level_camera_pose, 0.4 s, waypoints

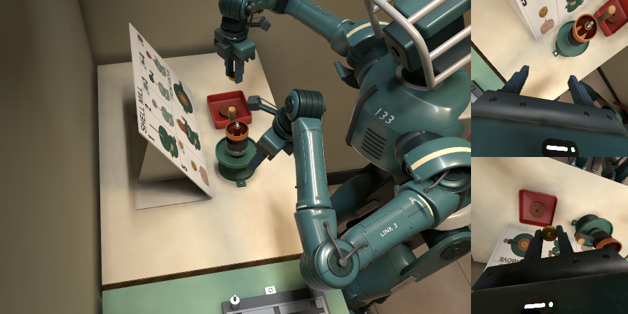R 0 897 1124, -1 100 0, 62 0 -78, 28. L 69 880 823, -32 91 25, 61 0 79, 78. Base. Camera 1894, 0 73 68, 100 0 0
R500724531499600500562500422028 L517720456468591525561500579078 B500500500

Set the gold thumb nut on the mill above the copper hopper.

R500720507499600499580500440014 L522717437467591525561500579078
